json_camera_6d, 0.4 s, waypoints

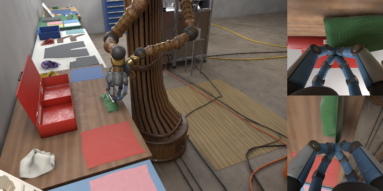R -163 18 1277, -9 89 45, 94 23 -26, 2, tips 0 -11 177, 11 0 177, 0 10 175, -10 -1 175. L -236 -97 1431, -76 65 2, 64 75 -15, 5, tips 0 13 176, 10 2 174, -2 -11 175, -12 0 174. Base. Camera 1599, -3 -86 -51
{"right": {"position": [-0.163, 0.018, 1.277], "rotation": [0.338, -0.400, 0.852, 0.937, 0.233, -0.262], "gripper": 0.002, "thumb": [0.000, -0.011, 0.177], "index": [0.011, 0.000, 0.177], "middle": [0.000, 0.010, 0.175], "ring": [-0.010, -0.001, 0.175]}, "left": {"position": [-0.236, -0.097, 1.431], "rotation": [0.110, 0.102, 0.989, 0.643, 0.751, -0.149], "gripper": 0.005, "thumb": [0.000, 0.013, 0.176], "index": [0.010, 0.002, 0.174], "middle": [-0.002, -0.011, 0.175], "ring": [-0.012, 0.000, 0.174]}, "base": [0.000, 0.000, 0.000]}

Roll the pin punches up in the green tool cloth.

{"right": {"position": [-0.171, 0.016, 1.272], "rotation": [0.340, -0.427, 0.838, 0.939, 0.203, -0.278], "gripper": 0.000, "thumb": [0.000, -0.002, 0.172], "index": [-0.003, 0.000, 0.168], "middle": [0.000, -0.001, 0.168], "ring": [0.001, 0.000, 0.169]}, "left": {"position": [-0.246, -0.099, 1.427], "rotation": [0.110, 0.102, 0.989, 0.642, 0.752, -0.149], "gripper": 0.000, "thumb": [0.000, 0.005, 0.172], "index": [-0.001, 0.000, 0.167], "middle": [0.000, 0.000, 0.168], "ring": [0.001, 0.000, 0.167]}, "base": [0.000, 0.000, 0.000]}
